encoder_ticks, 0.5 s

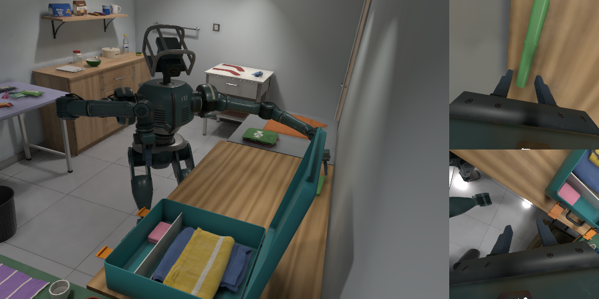R joints 112 50 -96 112 -78 91 -28, 431 -194 1003, 11 2 -99, 99 0 11, 50. L joints 78 68 -83 49 -97 66 -67, 506 671 839, 24 20 -95, -72 -62 -32, 46. Torso joints 322. Base. Camera 1570 -453 1646, -79 42 -45, 42 90 9
3325,2614,958,3320,1162,3085,1725,50,2931,2824,1101,2602,943,2800,1283,46,322,0,0,2048

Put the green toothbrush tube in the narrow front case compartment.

3325,2614,958,3320,1162,3085,1725,50,2921,2781,1105,2517,964,2805,1234,43,322,0,0,2048
